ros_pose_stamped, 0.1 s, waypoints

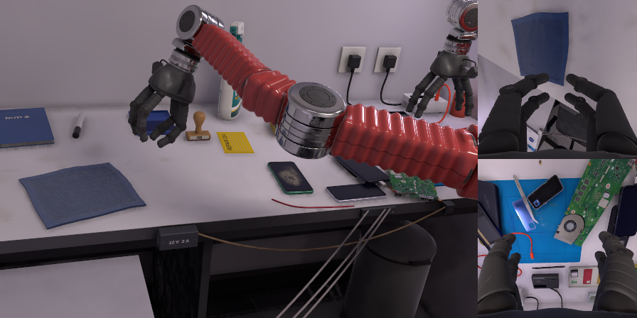R 532 47 907, 0 0 -100, 0 100 0, 126, tips 18 -74 147, 18 74 147, -18 74 147, -18 -74 147. L 494 778 887, -12 42 -90, 24 -87 -43, 26, tips 18 21 146, 18 -21 147, -18 -21 147, -18 21 147. Camera -517 962 1358, 84 -32 -45, -31 -95 10
right_pose: {position: {x: 0.5320, y: 0.0472, z: 0.9072}, orientation: {x: 0.000, y: -1.000, z: 0.000, w: 0.001}}
right_gripper: {position: 0.1261}
right_thumb: {thumb_x: 0.0184, thumb_y: -0.0738, thumb_z: 0.1467}
right_index: {index_x: 0.0184, index_y: 0.0736, index_z: 0.1467}
right_middle: {middle_x: -0.0184, middle_y: 0.0736, middle_z: 0.1467}
right_ring: {ring_x: -0.0184, ring_y: -0.0736, ring_z: 0.1467}
left_pose: {position: {x: 0.4944, y: 0.7777, z: 0.8868}, orientation: {x: -0.966, y: -0.133, z: 0.031, w: 0.220}}
left_gripper: {position: 0.0260}
left_thumb: {thumb_x: 0.0184, thumb_y: 0.0210, thumb_z: 0.1465}
left_index: {index_x: 0.0184, index_y: -0.0209, index_z: 0.1466}
left_middle: {middle_x: -0.0184, middle_y: -0.0209, middle_z: 0.1466}
left_ring: {ring_x: -0.0184, ring_y: 0.0207, ring_z: 0.1469}

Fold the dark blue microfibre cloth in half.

right_pose: {position: {x: 0.5319, y: 0.0475, z: 0.9071}, orientation: {x: 0.000, y: -1.000, z: 0.000, w: 0.001}}
left_pose: {position: {x: 0.4938, y: 0.7786, z: 0.8787}, orientation: {x: -0.966, y: -0.132, z: 0.030, w: 0.219}}
left_gripper: {position: 0.0259}
left_thumb: {thumb_x: 0.0184, thumb_y: 0.0213, thumb_z: 0.1465}
left_index: {index_x: 0.0184, index_y: -0.0208, index_z: 0.1471}
left_middle: {middle_x: -0.0184, middle_y: -0.0208, middle_z: 0.1471}
left_ring: {ring_x: -0.0184, ring_y: 0.0211, ring_z: 0.1470}
